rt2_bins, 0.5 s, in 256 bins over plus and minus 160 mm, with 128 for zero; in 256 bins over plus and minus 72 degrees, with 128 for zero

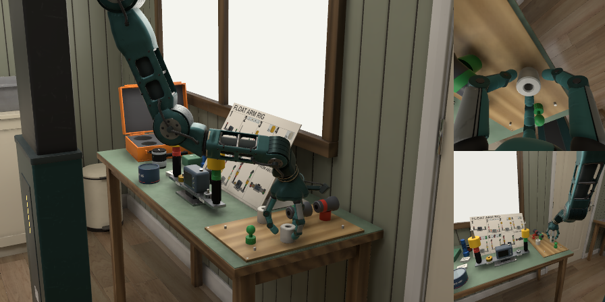R 455 -174 34, 0 0 -100, -91 -42 0, 51, tips 0 -33 152, 29 17 152, -29 17 153. Base. Camera -346 -1297 635, 46 85 -27, 88 -48 0

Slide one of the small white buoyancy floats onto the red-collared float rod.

0 128 128 126 128 128 128 189 128 130 128 125 126 128 131 126 128 128 128 128
